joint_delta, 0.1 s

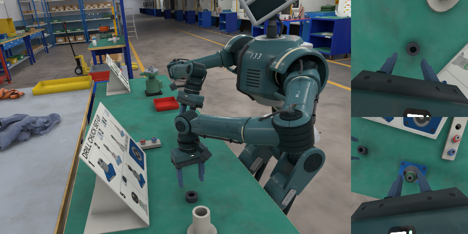R joints 77 22 -79 121 -116 95 70, 385 -1 960, 31 15 -94, 42 -91 0, 38. L joints 77 56 -89 108 -100 83 151, 431 249 865, -1 0 -100, 99 15 -1, 63. Torso joints 383. Base. Camera 599 975 1406, -16 -91 -39, -98 21 -7

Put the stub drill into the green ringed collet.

R508501509499511506497500 B500500500
